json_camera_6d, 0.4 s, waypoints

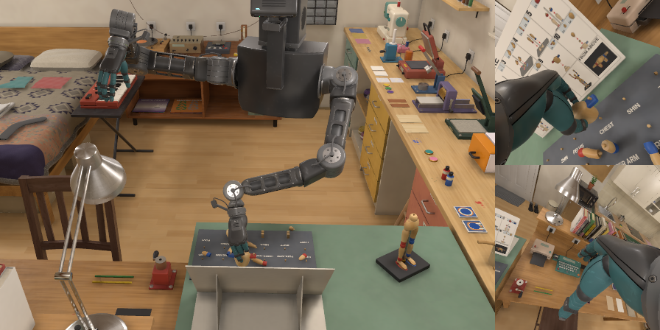R -418 -241 1501, 0 85 52, -28 50 -82, 96, tips 15 -12 123, 21 106 124, 4 106 125, -13 107 122. L -21 310 1593, 25 84 48, 7 -51 86, 17, tips 15 -24 124, 15 -69 126, 7 -45 65, -10 -42 58. Base. Camera 1186, 0 -85 -52
{"right": {"position": [-0.418, -0.241, 1.501], "rotation": [0.959, 0.145, -0.242, -0.283, 0.501, -0.818], "gripper": 0.096, "thumb": [0.015, -0.012, 0.123], "index": [0.021, 0.106, 0.124], "middle": [0.004, 0.106, 0.125], "ring": [-0.013, 0.107, 0.122]}, "left": {"position": [-0.021, 0.310, 1.593], "rotation": [-0.966, 0.178, 0.189, 0.073, -0.512, 0.856], "gripper": 0.017, "thumb": [0.015, -0.024, 0.124], "index": [0.015, -0.069, 0.126], "middle": [0.007, -0.045, 0.065], "ring": [-0.010, -0.042, 0.058]}, "base": [0.000, 0.000, 0.000]}

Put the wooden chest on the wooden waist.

{"right": {"position": [-0.418, -0.241, 1.501], "rotation": [0.959, 0.144, -0.243, -0.283, 0.501, -0.818], "gripper": 0.096, "thumb": [0.015, -0.012, 0.123], "index": [0.021, 0.106, 0.124], "middle": [0.004, 0.106, 0.125], "ring": [-0.013, 0.107, 0.122]}, "left": {"position": [0.078, 0.254, 1.569], "rotation": [-0.827, -0.041, 0.560, 0.519, -0.434, 0.736], "gripper": 0.003, "thumb": [0.015, -0.033, 0.123], "index": [0.016, -0.060, 0.124], "middle": [0.007, -0.045, 0.065], "ring": [-0.010, -0.041, 0.058]}, "base": [0.000, 0.000, 0.000]}
